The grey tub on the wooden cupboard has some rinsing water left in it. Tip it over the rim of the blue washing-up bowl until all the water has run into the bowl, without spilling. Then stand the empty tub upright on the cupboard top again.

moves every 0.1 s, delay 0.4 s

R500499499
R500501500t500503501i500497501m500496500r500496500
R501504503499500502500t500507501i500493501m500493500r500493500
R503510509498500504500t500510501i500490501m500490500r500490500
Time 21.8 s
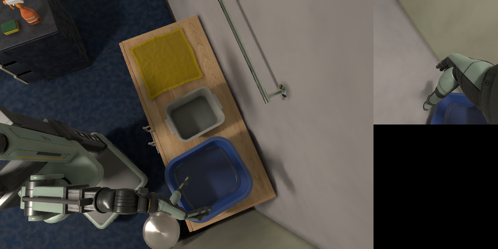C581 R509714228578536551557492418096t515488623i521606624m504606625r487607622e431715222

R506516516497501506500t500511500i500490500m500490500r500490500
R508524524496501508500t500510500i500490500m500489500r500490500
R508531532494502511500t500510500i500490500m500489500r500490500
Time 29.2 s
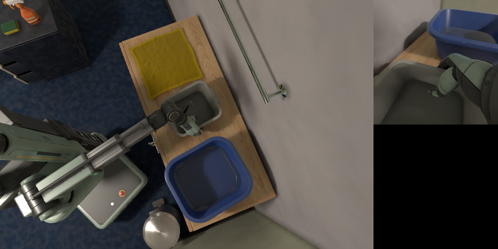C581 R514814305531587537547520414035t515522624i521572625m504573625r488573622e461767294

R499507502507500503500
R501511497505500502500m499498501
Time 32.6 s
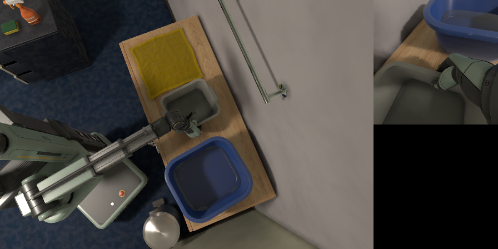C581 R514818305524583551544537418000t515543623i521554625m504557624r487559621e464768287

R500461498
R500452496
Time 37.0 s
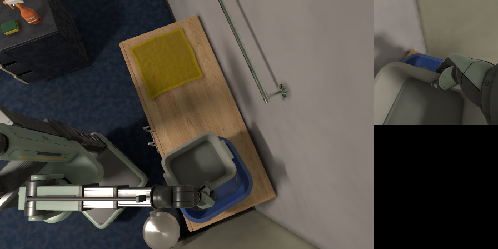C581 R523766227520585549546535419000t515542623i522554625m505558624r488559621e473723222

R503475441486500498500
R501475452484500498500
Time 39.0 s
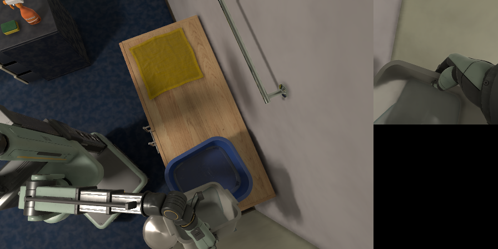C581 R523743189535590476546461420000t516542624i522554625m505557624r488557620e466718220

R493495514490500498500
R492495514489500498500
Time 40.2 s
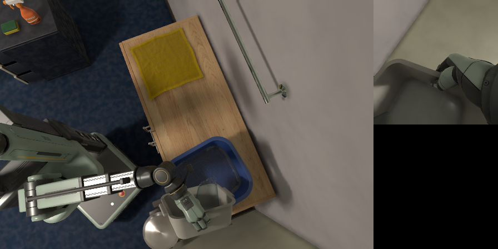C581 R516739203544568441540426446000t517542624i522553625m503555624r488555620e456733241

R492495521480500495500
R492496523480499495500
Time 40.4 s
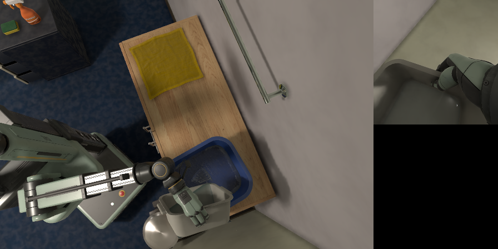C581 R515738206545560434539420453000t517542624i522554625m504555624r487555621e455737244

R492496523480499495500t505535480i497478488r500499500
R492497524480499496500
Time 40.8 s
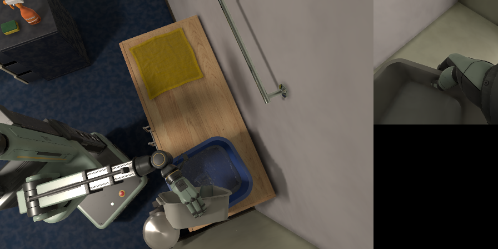C581 R512737213548541422534410473000t517542624i522554625m504555624r488554620e452746250

R494499519485500497500
R495499514489500498500
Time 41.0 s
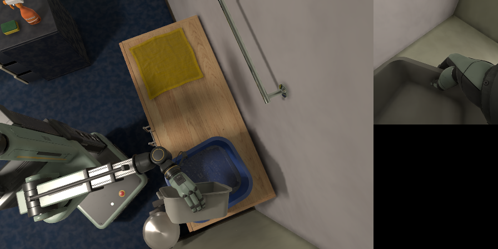C581 R511736217549530418532406484000t518543623i522555625m504554624r488554619e451750252

R497500509492500498500t503533481r500498499
hold
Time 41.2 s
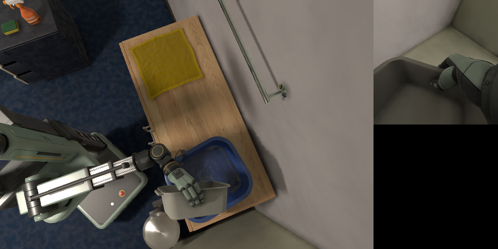C581 R510735221550520416529405495000t518543623i522555625m504555624r488554620e450754254

R499499501
R499498499499500500500
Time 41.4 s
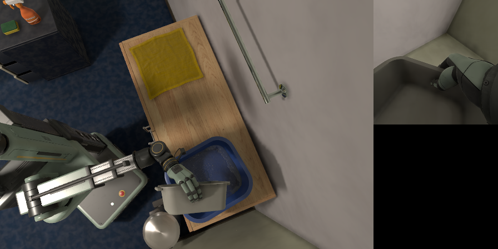C581 R509735225550510414527404504000t517543623i521555625m504554624r488554620e449758256

R499499498499500500500
hold
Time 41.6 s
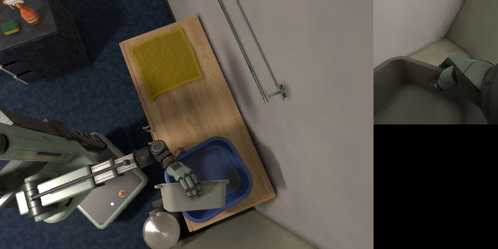C581 R508735227550505414526404509000t517543623i521555625m504554624r488553620e449760257

R500499498
Rt502532481
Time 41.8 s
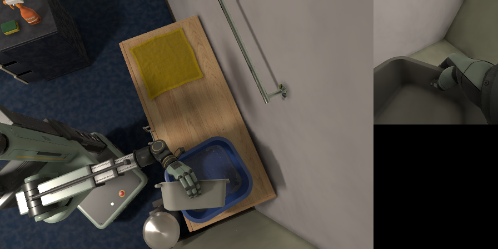C581 R508735227550503414525404511000t517543623i521555625m504554624r488553620e449761257

hold
hold
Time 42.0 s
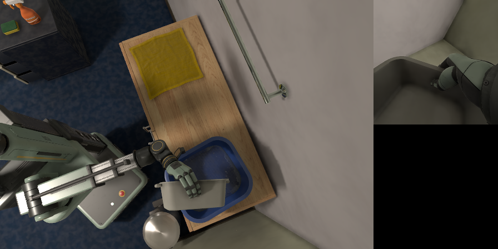C581 R508734227550503414525404512000t517543623i521555625m504554624r488553620e449761257

hold
R499499498499500500500
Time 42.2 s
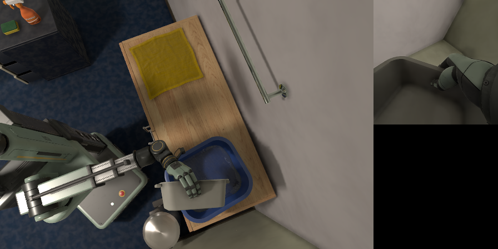C581 R508735227550503414525404512000t517543623i521555625m504554624r488553620e449761257

R500499497t502532482i498475486r501498499
hold
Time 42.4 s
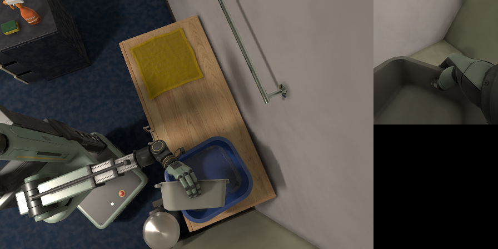C581 R508734227550503414525404512000t517543623i521555625m504554624r488553620e449761257

hold
hold
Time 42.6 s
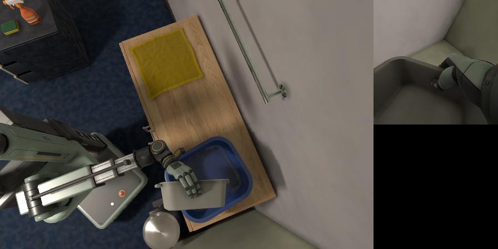C581 R508734227550503414525404512000t517543623i521555625m504554624r488553620e449761257

Rt501531483i499474486
hold
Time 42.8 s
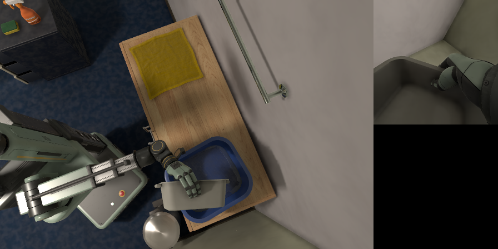C581 R508734227550502414525404512000t517543623i521555625m504554624r488553620e449761256

hold
R499499499502500500500
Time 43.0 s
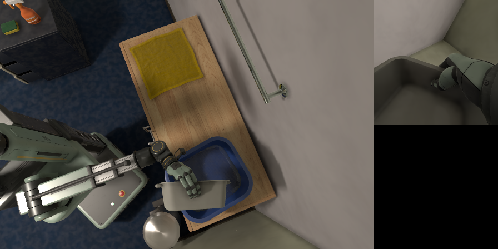C581 R508735227550502414525404513000t517543623i521555625m504554624r489553619e449761256

R499498499504500500500
R499497499507500501500
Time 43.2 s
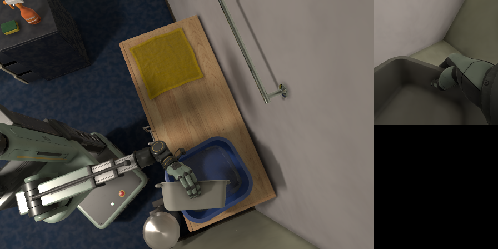C581 R508735227550502414525404513000t517543623i520555625m504554624r489553619e449761256

R500496498510500502500
R500494498514500504500
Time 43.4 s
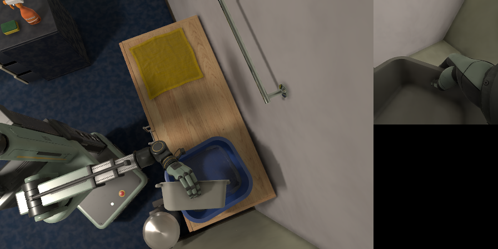C581 R508735227550502414525404513000t516543623i520555625m504554624r489553619e449761256

R500492498518500504500
R500491499521500505500
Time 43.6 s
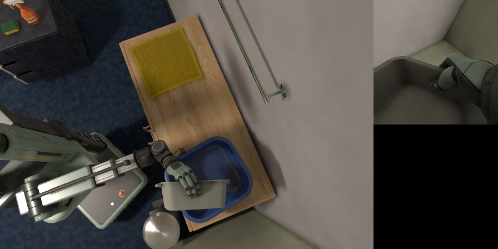C581 R508735227550503414525404511000t516543623i520555625m504554624r489553619e449761257

R500492500523500505500
R500495502524500506500
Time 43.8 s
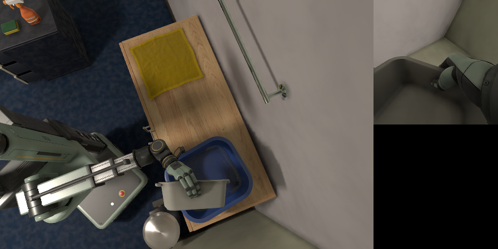C581 R508734227550508414526404506000t516543623i520555625m504554624r489553619e449759257

R500498504524500505500
R500500508524499505500t500531483m501496498
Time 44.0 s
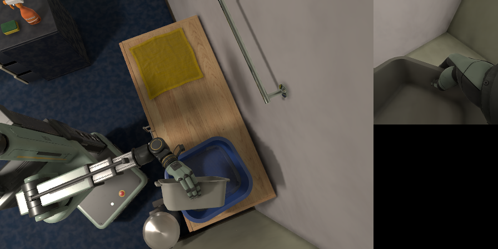C581 R508734227550517415529404497000t516543623i520555625m504554624r489553619e449754259

R501500510524499505500
R501500514524499506500
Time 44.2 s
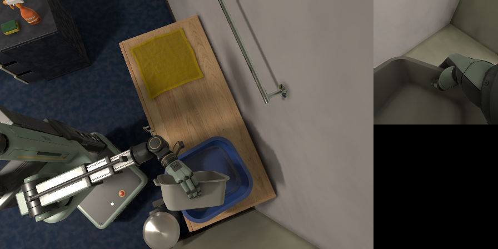C581 R508733227549530418531406485000t516543623i520555625m504554624r489553619e449748261

R502500517524499506500
R502501521524499506500
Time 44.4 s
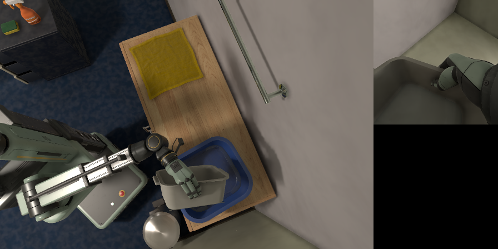C581 R508733228548542423534410472000t516543623i520555625m504554624r489553619e449742262

R502501524524499505500
R502503527524499505500
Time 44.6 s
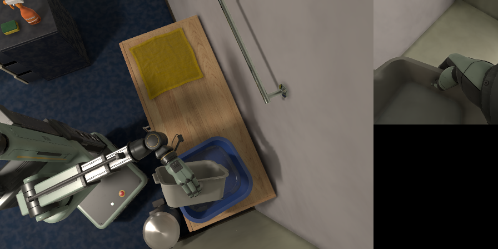C581 R508734230547554430537416460000t516543623i520555625m504555624r489553619e449737264

R502506529524499505500
R503509531524498505500
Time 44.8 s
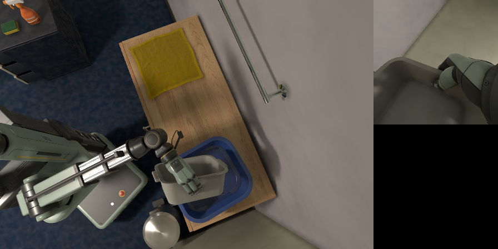C581 R509735233546564438540423450000t515542624i520554625m504555624r489553619e450731265

R504512533524498505500
R504516534524498505500
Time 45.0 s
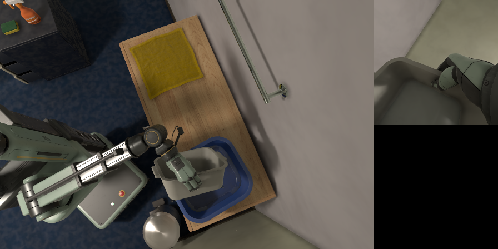C581 R509736237544574448543432440000t515542624i520554625m504555624r489553620e451726267

R504518535524498506500
R503521536525498506500
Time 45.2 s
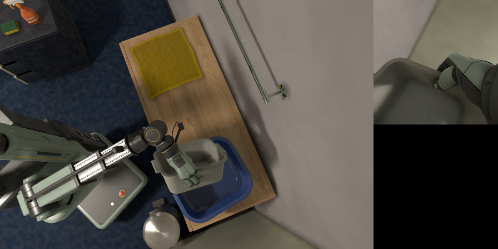C581 R509737243542581459545442432000t515542624i520554625m504555624r489554620e452722269

R503523537525499505500
R503526537524499505500t502533482i499476487
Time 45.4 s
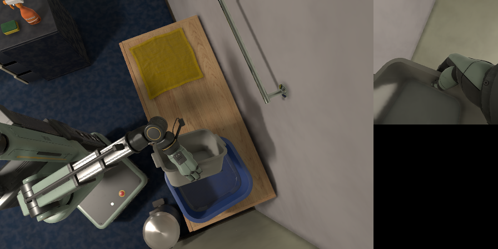C581 R510739249540587471547453425000t515542624i520554625m504555624r489554620e453719271

R504528537524499505500
R504531536524498505500
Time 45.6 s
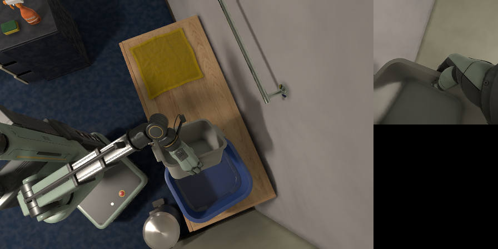C581 R510743255537591483549465420000t515542624i520554625m504555624r489554620e454717273

R504534536524498505500
R504539536524499505500
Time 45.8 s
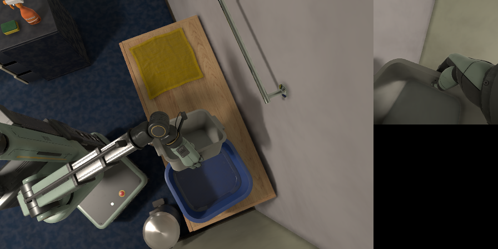C581 R511747262534594497551478417000t515542624i520554624m504555624r489554620e456716274

R504543538523499505500
R504548539521499504500
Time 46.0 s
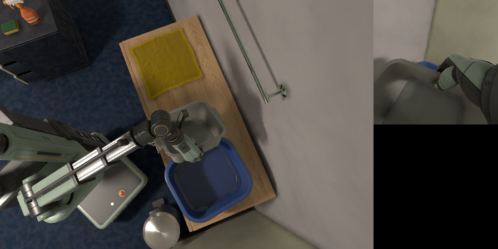C581 R511752269532594509552491415000t515542624i521554625m504555624r489555620e457717275

R504551540519499503500
R503555539516499503500
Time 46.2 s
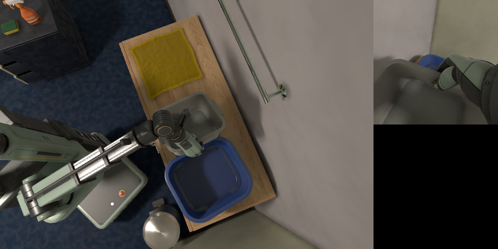C581 R512758276529593522553504415000t515542624i521554625m504555624r489555620e459720275

R503558537512499502500
R502562531508499501500
